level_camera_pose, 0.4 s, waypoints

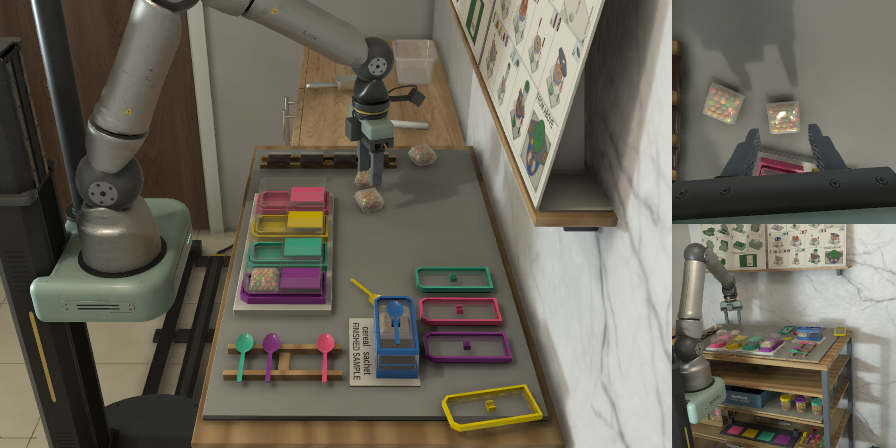R 61 713 1320, 0 100 0, 33 0 -94, 54. Base. Camera 799, 0 53 85, 100 0 0
R515678580500600500533500406054 B500500500

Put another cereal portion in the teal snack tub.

R515688580500600500533500406054
